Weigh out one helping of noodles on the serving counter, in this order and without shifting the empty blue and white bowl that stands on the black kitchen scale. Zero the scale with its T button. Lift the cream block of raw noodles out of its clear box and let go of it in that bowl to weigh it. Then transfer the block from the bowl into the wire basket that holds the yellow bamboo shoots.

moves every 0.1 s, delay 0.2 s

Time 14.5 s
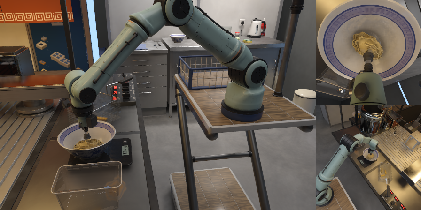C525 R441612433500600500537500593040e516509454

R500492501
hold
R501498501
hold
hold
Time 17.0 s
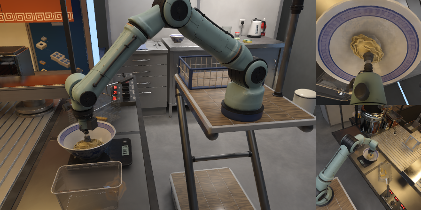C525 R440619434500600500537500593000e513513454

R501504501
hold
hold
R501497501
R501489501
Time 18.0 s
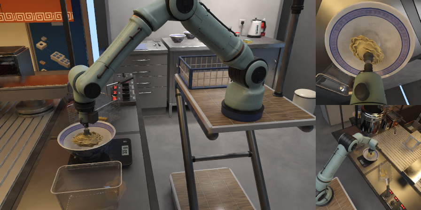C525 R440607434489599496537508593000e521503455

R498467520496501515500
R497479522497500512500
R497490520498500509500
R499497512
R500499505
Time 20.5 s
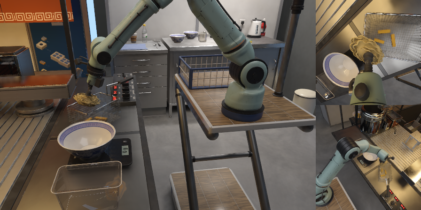C525 R431594486463593500523510597000e525492481

R495500527503498500500
R498499514
R500499504
hold
hold
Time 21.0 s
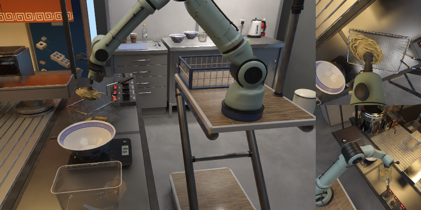C525 R428594498462593503520505598000e523494486

R501508501499500496500
R501517502499500491500
R500524503499500487500
R500528502499500484500
R501530503499500484500
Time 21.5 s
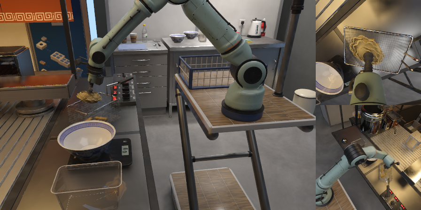C525 R429601499474597502521504598000e518499489

R501530503498500485500
R501527502499500488500
R501524501499500492500
R501519501
R500514501
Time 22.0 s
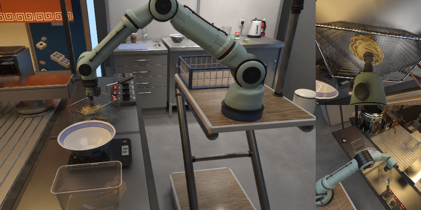C525 R429618500499600500521500598000e506514493

R501509500
R501505501500500500530
R501502501
hold
hold
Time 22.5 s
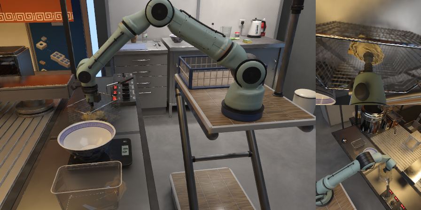C525 R429622500500600500521501598000e504517493

hold
hold
hold
hold
R501492501
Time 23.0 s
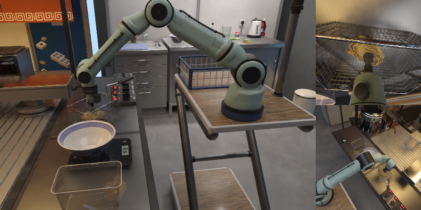C525 R429623500500600500521500598040e504517493

R501482501
R501471501500500502500
R501463501500500504500
R503457500501500508500
R505455500501500512500
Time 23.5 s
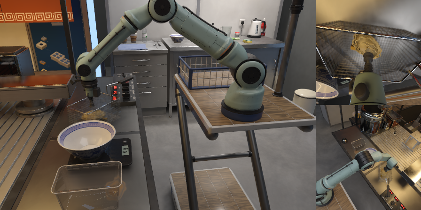C525 R429611500497600500521501598040e509510493

R510455500501500513500
R515457500501500513500
R519461499501500513500
R522467499501500511500
R520476500501500509500
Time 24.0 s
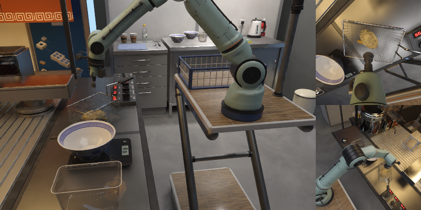C525 R435588499473596502521504598040e528490490

R515484500500500506500
R508492500500500503500
R503497501
hold
hold
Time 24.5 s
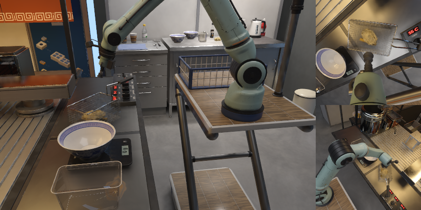C525 R441580499463593503520505598040e538483488

hold
hold
hold
R502498501
hold
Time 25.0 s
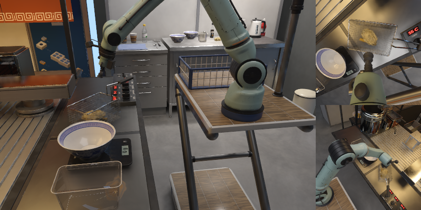C525 R441580499464593503520505598040e538483488

hold
hold
hold
hold
hold
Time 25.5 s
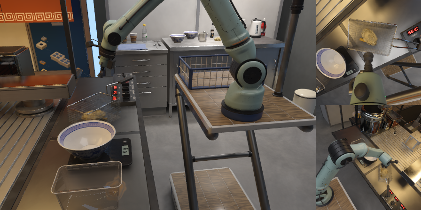C525 R442580499464593503520505598040e538483488

hold
hold
hold
hold
hold
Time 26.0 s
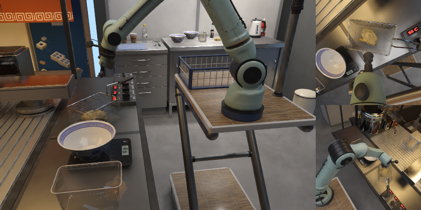C525 R441580499464593503520505598040e538483488

hold
hold
hold
hold
hold
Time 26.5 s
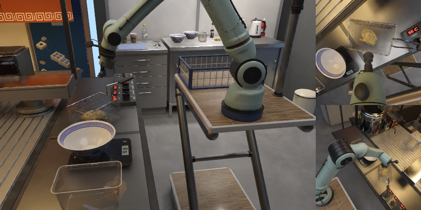C525 R441580499464593503520505598040e538483488

done
